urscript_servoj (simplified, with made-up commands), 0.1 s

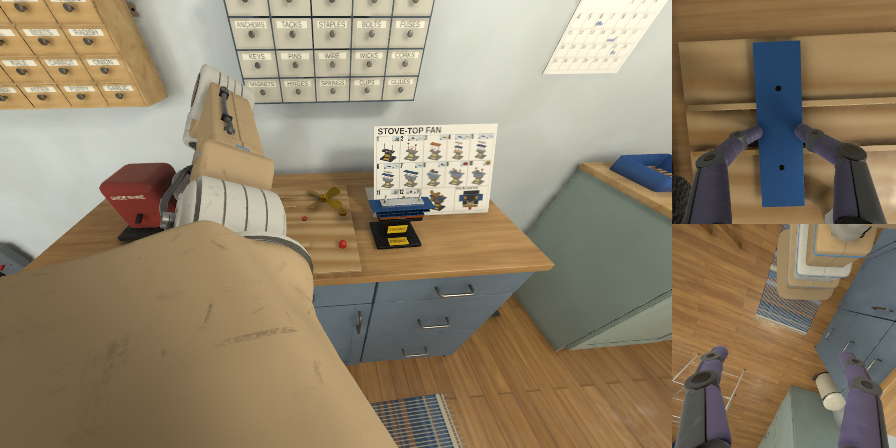R joints 134 27 -94 119 -83 41 94, 295 -181 255, 0 0 -100, 0 100 0, 126, tips 0 -74 146, 0 74 147. L joints 150 72 87 61 42 22 -83, 27 826 32, 9 24 -97, 93 -36 0, 37, tips 0 21 145, 0 -33 146. Torso joints 540. Base. Head 65 42. Camera 52 78 521, 31 67 -67, 91 -42 0
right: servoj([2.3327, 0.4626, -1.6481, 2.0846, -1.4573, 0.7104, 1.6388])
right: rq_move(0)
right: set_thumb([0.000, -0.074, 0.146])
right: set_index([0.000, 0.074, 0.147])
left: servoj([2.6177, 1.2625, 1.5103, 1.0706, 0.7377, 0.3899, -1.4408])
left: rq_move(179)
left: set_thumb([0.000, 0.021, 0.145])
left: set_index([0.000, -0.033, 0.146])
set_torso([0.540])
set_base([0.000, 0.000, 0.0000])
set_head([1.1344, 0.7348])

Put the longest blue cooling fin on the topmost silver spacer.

right: servoj([2.3331, 0.4652, -1.6483, 2.0859, -1.4576, 0.7105, 1.6376])
left: servoj([2.6180, 1.2447, 1.4951, 1.0704, 0.7594, 0.3997, -1.4460])
left: rq_move(210)
left: set_thumb([0.000, 0.010, 0.141])
left: set_index([0.000, -0.014, 0.142])
set_base([0.000, 0.000, 0.0006])
